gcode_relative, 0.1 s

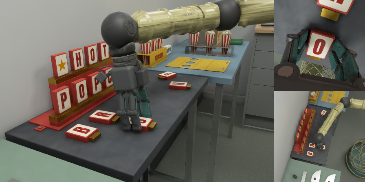R 621 330 23, -17 -4 -98, 26 -97 -1, 61. Camera 254 782 320, 59 -73 -35, -78 -62 -2

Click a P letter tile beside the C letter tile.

G91 G1 X0.0 Y-0.3 Z-0.5 A0.0 B0.0 C0.0 S39.1
